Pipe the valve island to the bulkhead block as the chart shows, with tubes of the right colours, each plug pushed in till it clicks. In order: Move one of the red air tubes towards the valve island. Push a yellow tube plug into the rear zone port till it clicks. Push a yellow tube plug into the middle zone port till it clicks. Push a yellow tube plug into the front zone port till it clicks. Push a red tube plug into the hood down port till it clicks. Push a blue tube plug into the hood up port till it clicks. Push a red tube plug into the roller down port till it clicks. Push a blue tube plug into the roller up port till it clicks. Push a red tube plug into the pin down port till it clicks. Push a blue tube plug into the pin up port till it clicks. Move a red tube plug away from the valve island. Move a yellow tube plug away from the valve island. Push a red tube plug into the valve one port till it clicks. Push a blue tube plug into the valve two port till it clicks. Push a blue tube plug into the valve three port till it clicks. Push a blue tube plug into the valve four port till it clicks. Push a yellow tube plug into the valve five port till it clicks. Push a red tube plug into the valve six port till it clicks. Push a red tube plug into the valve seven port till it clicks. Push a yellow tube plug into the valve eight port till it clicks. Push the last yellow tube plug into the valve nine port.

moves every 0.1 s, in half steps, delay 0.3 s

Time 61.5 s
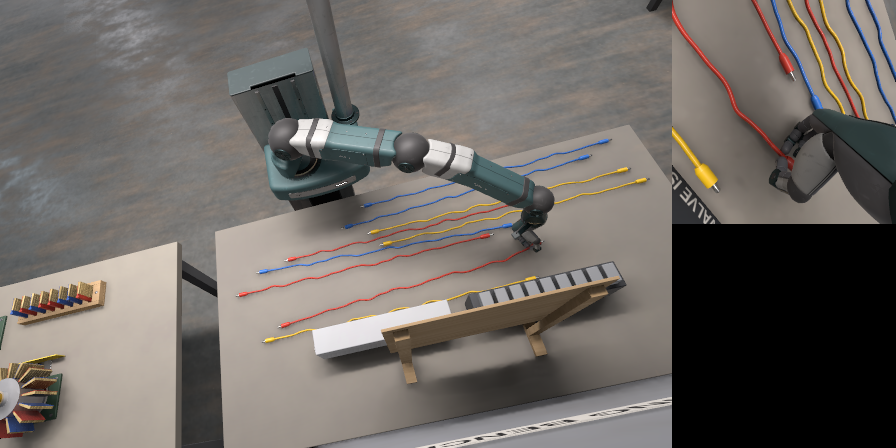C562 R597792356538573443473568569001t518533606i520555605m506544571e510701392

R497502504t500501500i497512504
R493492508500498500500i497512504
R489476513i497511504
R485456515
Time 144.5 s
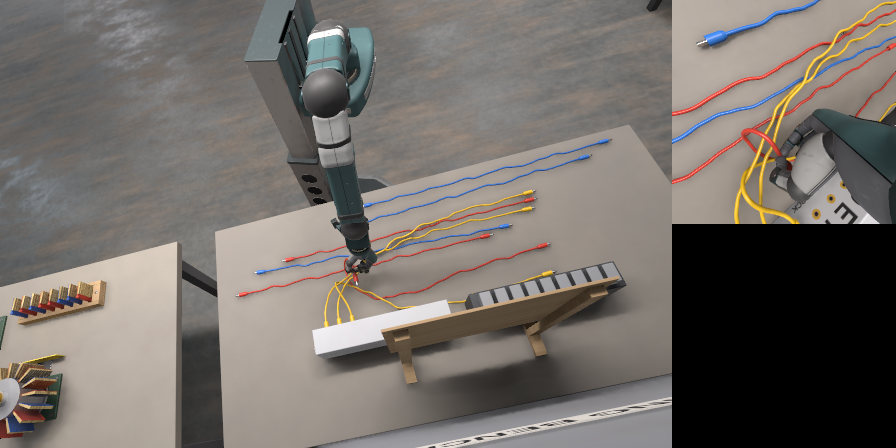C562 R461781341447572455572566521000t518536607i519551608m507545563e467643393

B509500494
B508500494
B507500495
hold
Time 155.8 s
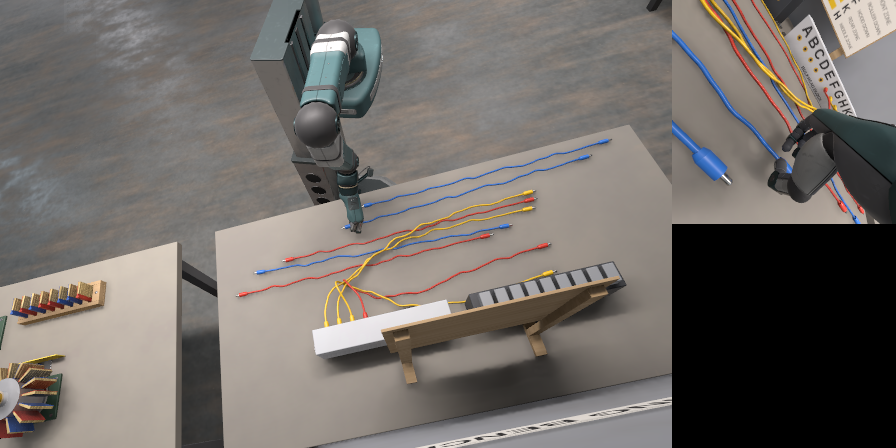C562 R460794389476597494523500403006t517532606i518562608m506543574e460660386

R501506502
Rt501501499i500499500
Rt501504498i501496499m500500498
Rt501507497i501494498m500500497
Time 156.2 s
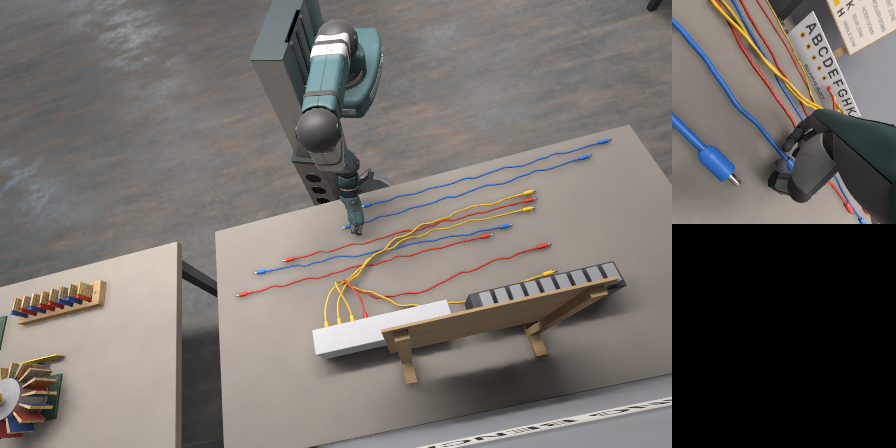C562 R460796389476597494523500403006t517532606i518562607m506543574e460663386

Rt501507498i501493498m500500497
Rm500500497
Rt500504499i500496499m500500497
Rm500500497
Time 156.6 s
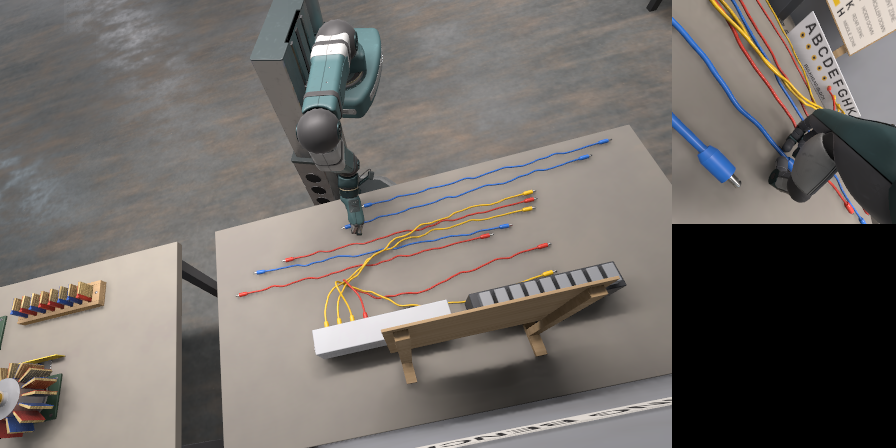C562 R460797389476597494523500403001t518535604i519559605m506543572e460663386

Rt500504499i500495499m500500497
Ri501495499m500500497
Rm500500497
Rt500505498i501494498m500500497
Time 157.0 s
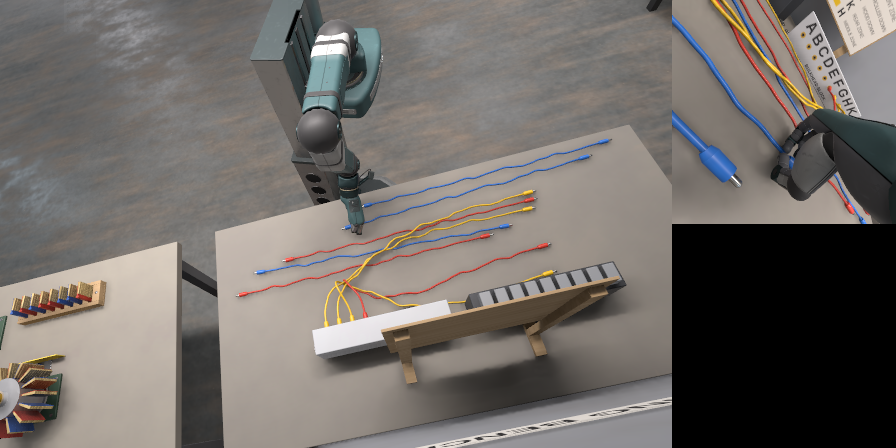C562 R460797389476597494523500403000t518539604i519557605m506543568e460663386

Rt501507497i501493497m500501498
Rt501510495i502490496
Ri502489495m500501499
R499498503t501510494m500501499
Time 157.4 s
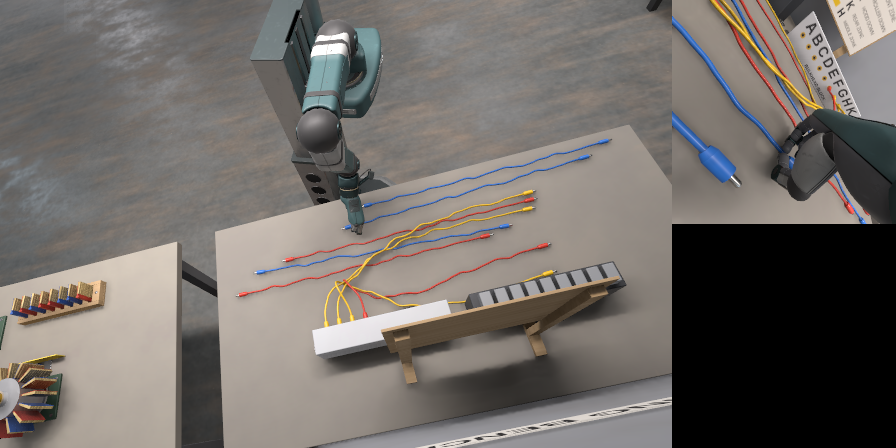C562 R460797389476597494523500403000t518539604i519556606m506543565e460663386

R501490502t500511494i500489495
R501478497501496502500
R501466493502494504500t500508496i500492496
R502456483504488507500t500505498i501495498
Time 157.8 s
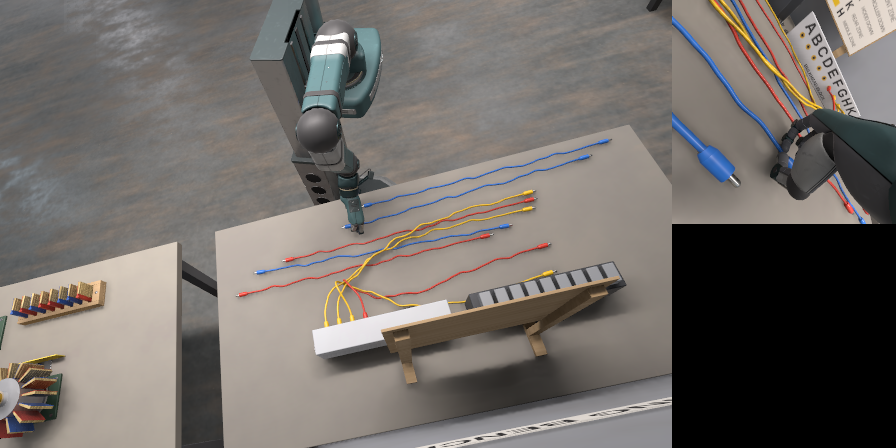C562 R460796389476597494523500403000t519540604i522555606m506545563e460663386

R505448472508480511500
R509446463510474515500
R510448460510472515500t500506497i500494497
R511458458511470517500
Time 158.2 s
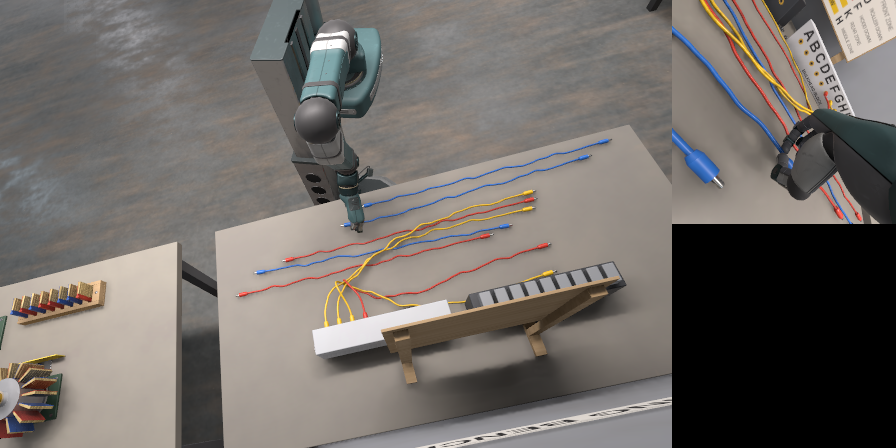C562 R460790387473596494527502404000t519539605i520555607m506545563e461654388

R512468455510468518500
R512476455510468518500
R512480455511468517500
R512486455510470515500
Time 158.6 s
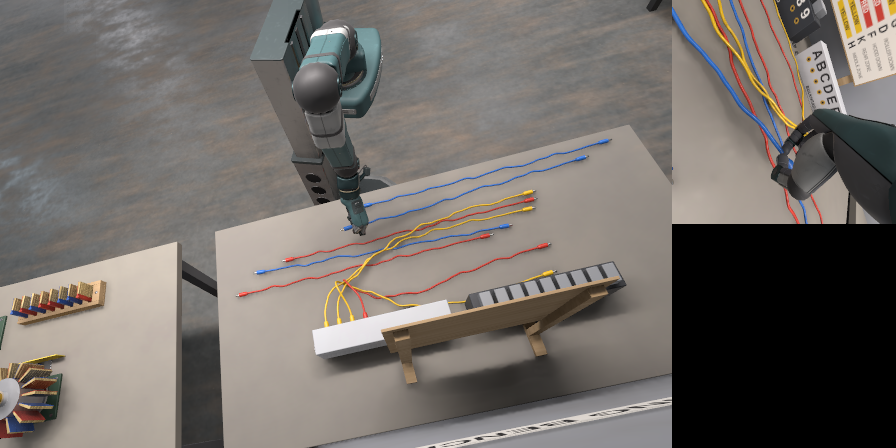C562 R462779379463593495546514412000t518539606i519555607m506545563e465637394

R514490456510470515500
R514494456510468515500i501494497
R513496454509466516500
R513498454508468514500
